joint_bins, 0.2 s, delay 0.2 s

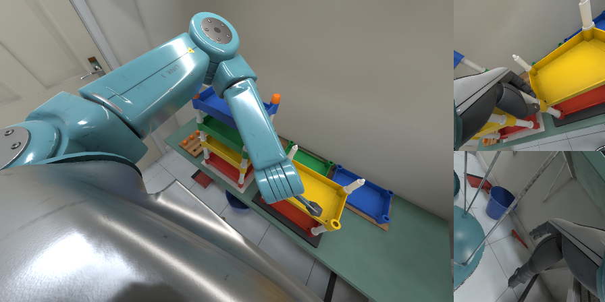R joints -16 30 -54 66 -90 -23 119, 129 -223 600, 4 -4 -100, 92 38 2, 96, tips 15 -12 123, 21 106 124, 4 106 125. L joints 101 12 -119 130 50 -92 138, 355 58 1018, 2 0 -100, -97 -23 -2, 11, tips 16 -31 124, 21 -57 125, 4 -56 123. Torso joints 410. Base. Head 38 53. Camera 95 46 1458, 47 37 -80, 62 -79 0

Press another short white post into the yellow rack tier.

128 128 128 128 128 128 128 255 128 128 128 128 128 128 128 128 128 135 131 138 132 139 125 123 48 128 130 128 128 126 128 128 126 128 128 128 128 128 128 128
